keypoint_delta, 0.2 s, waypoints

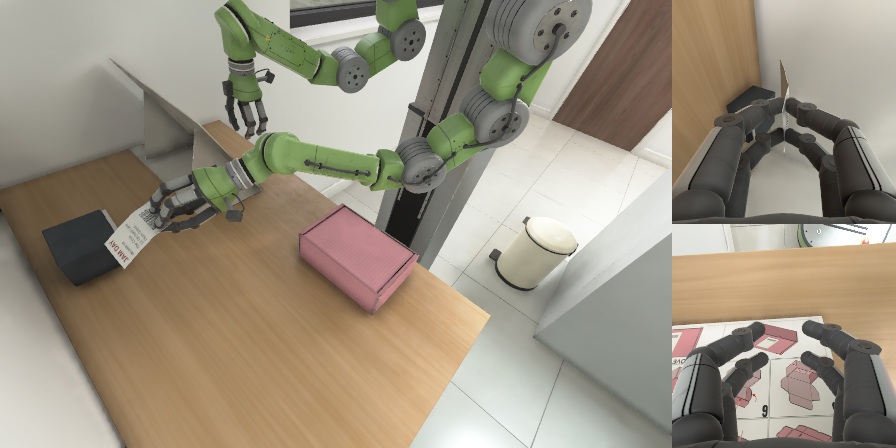R -192 459 782, 0 100 0, 71 0 -70, 36, tips 18 -26 147, 18 26 147, -18 26 147, -18 -25 147. L -278 447 412, -82 37 -43, -25 -92 -30, 0, tips 18 7 146, 18 -4 146, -18 -4 147, -18 7 146. Base. Camera 619, 8 72 69, 99 -11 0

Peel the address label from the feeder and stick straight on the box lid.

R503498500500500500500501500t500500500i500500500m500500500r500500500 L504498501499500499499500499t500489495i500521488m500520489r500482491 B450519543
